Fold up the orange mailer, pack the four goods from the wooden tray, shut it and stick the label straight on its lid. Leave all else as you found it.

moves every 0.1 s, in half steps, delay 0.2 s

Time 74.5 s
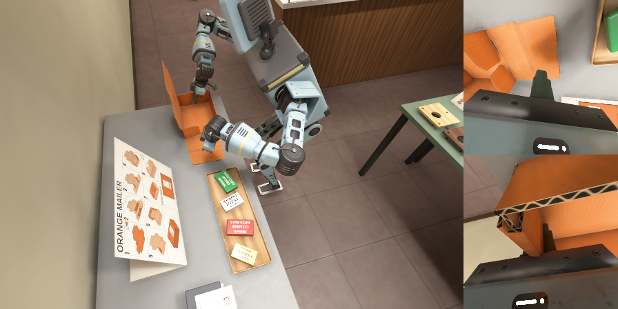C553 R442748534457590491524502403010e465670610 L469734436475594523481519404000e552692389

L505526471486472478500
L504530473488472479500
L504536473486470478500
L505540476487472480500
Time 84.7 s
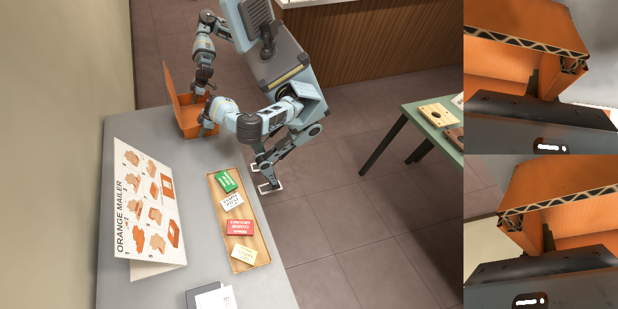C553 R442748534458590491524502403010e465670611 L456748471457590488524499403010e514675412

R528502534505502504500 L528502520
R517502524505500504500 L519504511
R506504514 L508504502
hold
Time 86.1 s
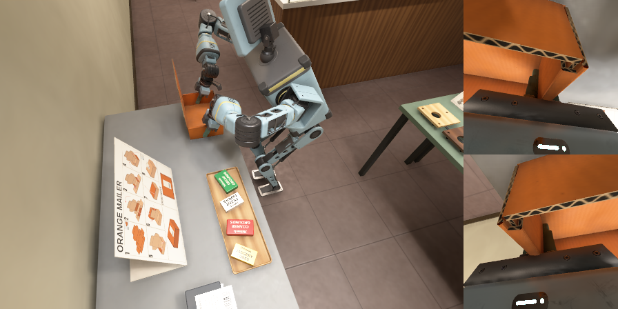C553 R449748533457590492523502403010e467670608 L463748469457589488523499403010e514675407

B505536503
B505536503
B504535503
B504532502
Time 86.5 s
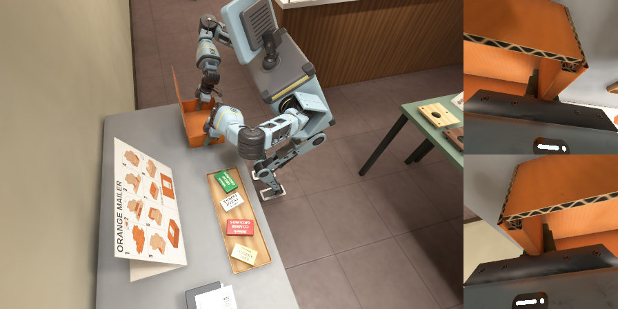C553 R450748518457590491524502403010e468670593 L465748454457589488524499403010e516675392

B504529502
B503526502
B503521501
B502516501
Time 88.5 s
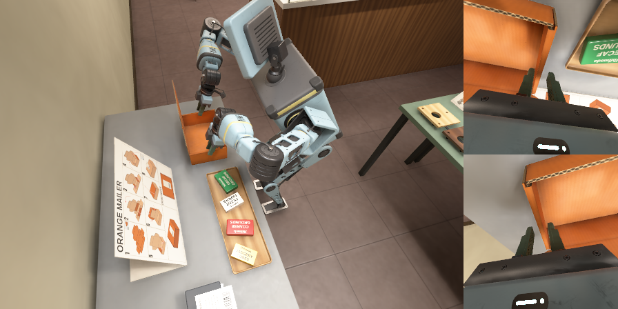C553 R457729497466594491525500403036e474665578 L473730431464593491522499402027e527666368

R507470599507502472500e534532577 L528490460496536489500
R506474601509500473500e536524567 L526496461495536491500
R507474595508500475500e537514556 L523500462497536492500
R507480572505502480500 L520504463498536490500
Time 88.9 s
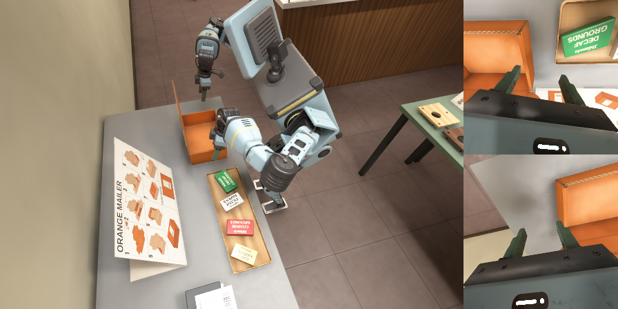C553 R460719515484599495524499403060e480671594 L479724424471596498498497400082e536670359

R503488548504502487500 L519508465498536490500
R500496522504500493500 L516512468497536492500
L516514468497536492500
L513516469495536491500
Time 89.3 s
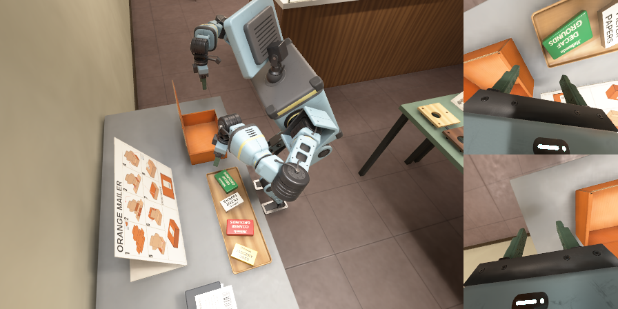C553 R462714531499600499524499403060e487674604 L484724416477597503471496404082e545674353

L512518470495536491500
L512518470497536492500
L512518470497536492500
L512518470497536492500e517508493
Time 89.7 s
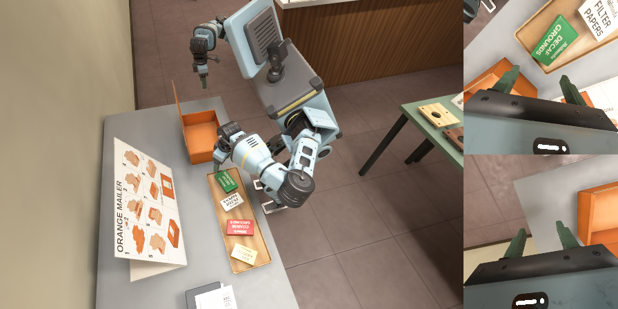C553 R462714532500600500524500403060e487674604 L487728409485599505446496416082e549679350

L512520470497536492500
L511518472497534492500
L509514478497528492500
L505506489
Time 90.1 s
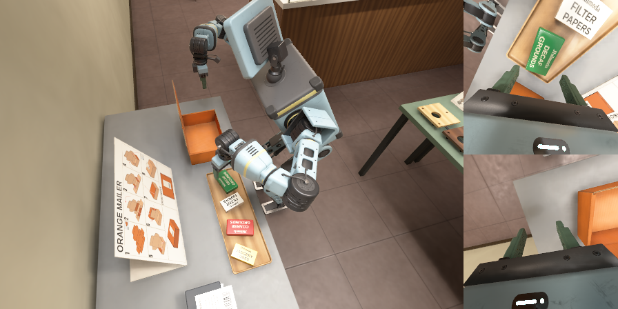C553 R462714532500600500524500403060e487674604 L489731403491599507427498431082e553681349

hold
L500500500
hold
hold
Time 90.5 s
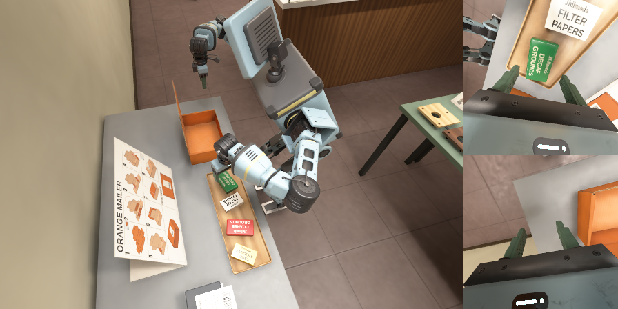C553 R462714532500600500524500403060e487674604 L491733399496600506418500443082e554683348

hold
L502500501
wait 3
L501522503500502500497
L503544504
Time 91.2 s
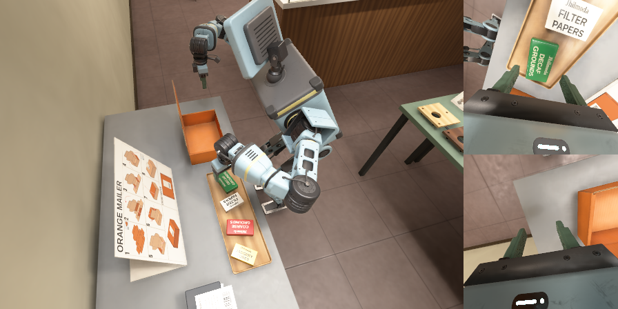C553 R462714532500600500524500403060e487674604 L491733399496600506418500443082e554683348

R500500500 L503554504
L501552503499500502500
L501550503e498510499
L502544501
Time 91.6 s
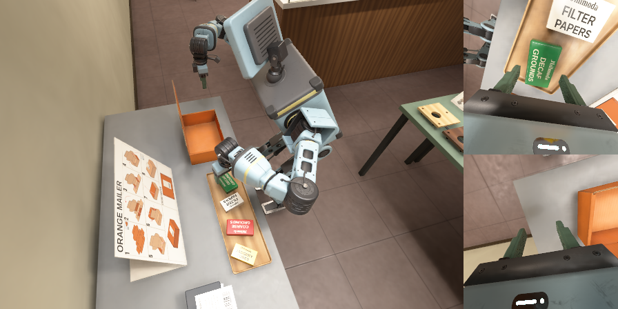C553 R462714532500600500524500403060e487674604 L491741400496600506417500444079e553686348

L500524500
L500508500
hold
L500500500500500500497
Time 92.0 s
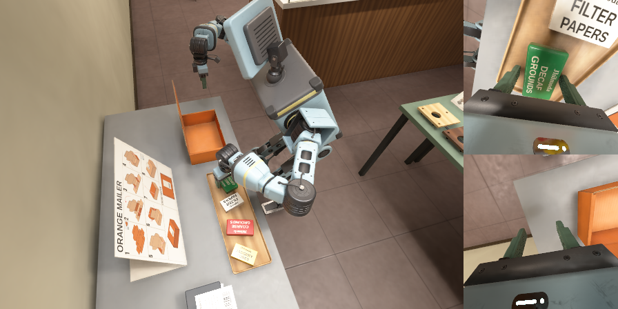C553 R462714532500600500524500403060e487674604 L492750400496600506417499444079e553688348

hold
L500500500500500500497
hold
L500500500500500500497
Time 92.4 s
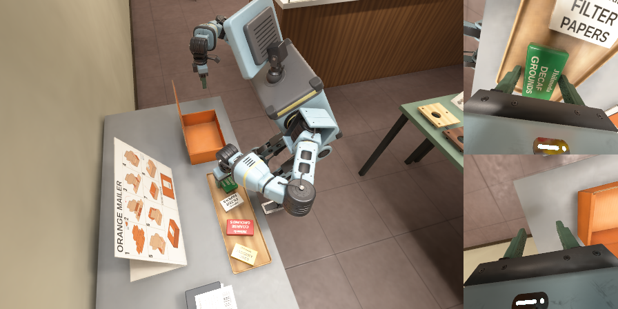C553 R462714532500600500524500403060e487674604 L492750400496600506417499444076e553688348

hold
L500500500500500500497
hold
L500500500500500500497
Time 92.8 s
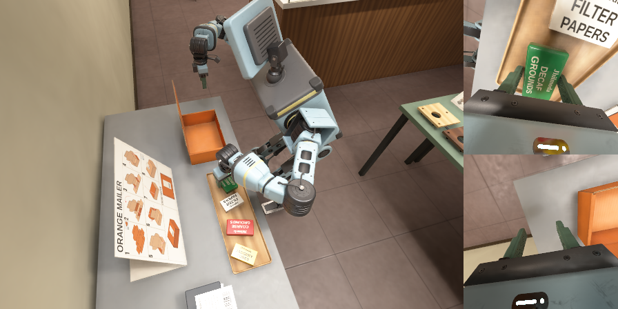C553 R462714532500600500524500403060e487674604 L492750400496600506417499444070e553688348

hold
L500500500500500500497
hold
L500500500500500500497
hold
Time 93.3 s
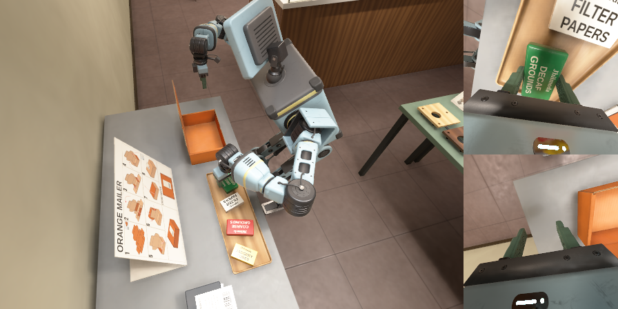C553 R462714532500600500524500403060e487674604 L492750400496600506417499444062e553688348

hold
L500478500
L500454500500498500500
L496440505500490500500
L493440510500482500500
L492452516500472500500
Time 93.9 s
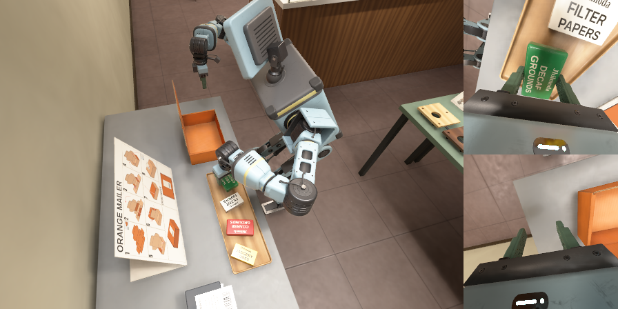C553 R462714532500600500524500403060e486674604 L492745400495600506417499444063e553687348

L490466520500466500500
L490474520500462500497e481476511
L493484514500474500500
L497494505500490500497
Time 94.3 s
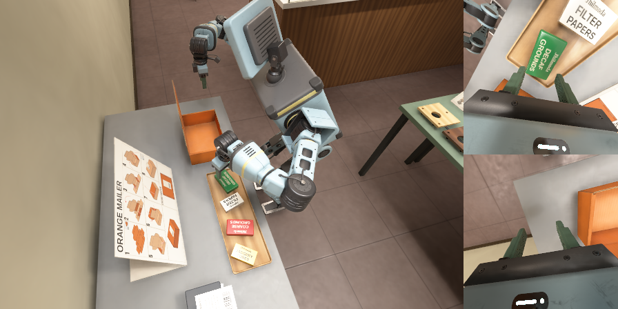C553 R462714532500600500524500403060e487674604 L490734404494600505432500426059e551682349

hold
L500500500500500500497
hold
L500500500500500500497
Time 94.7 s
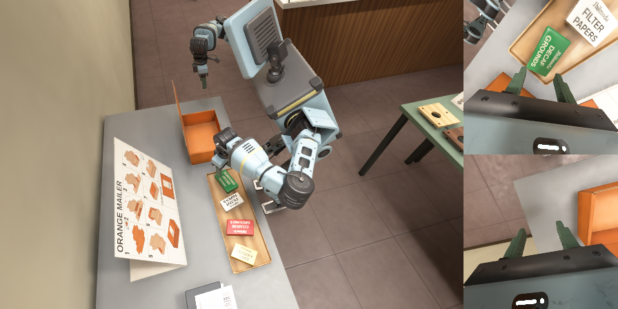C553 R462714532500600500524500403060e487674604 L489732405494600504439499421051e549680350

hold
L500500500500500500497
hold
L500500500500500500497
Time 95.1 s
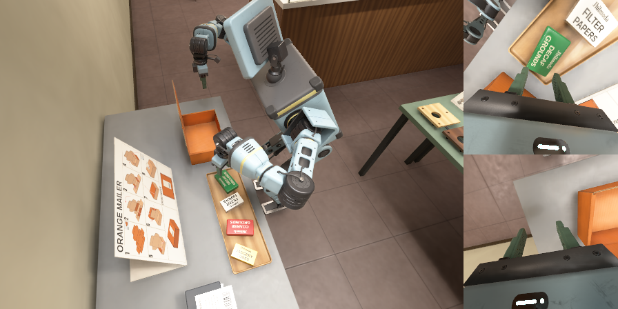C553 R462714532500600500524500403060e487674604 L489732405494600504439499421045e549680350

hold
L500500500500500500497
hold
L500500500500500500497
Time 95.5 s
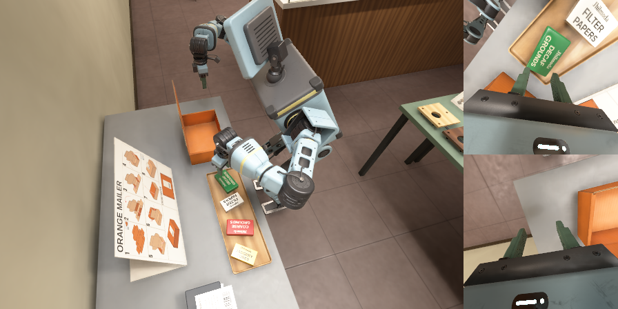C553 R462714532500600500524500403060e487674604 L489732405494600504439499421039e549680350

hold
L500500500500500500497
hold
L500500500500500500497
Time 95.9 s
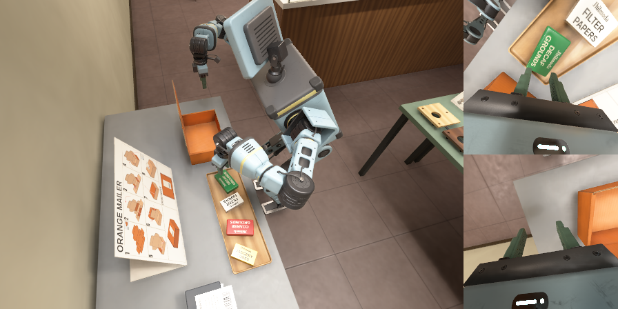C553 R462714532500600500524500403060e487674604 L489732405494600504439499421033e549680350

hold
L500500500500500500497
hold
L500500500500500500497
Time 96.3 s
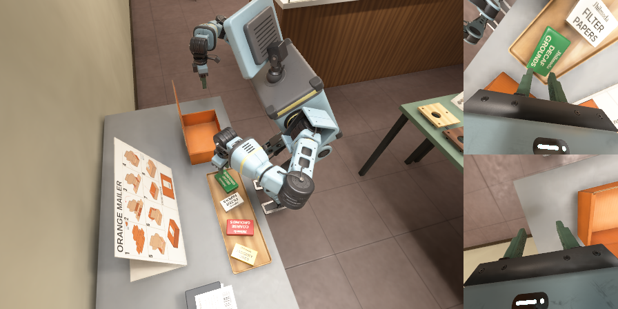C553 R462714532500600500524500403060e487674604 L489732405494600504439499421027e549680350

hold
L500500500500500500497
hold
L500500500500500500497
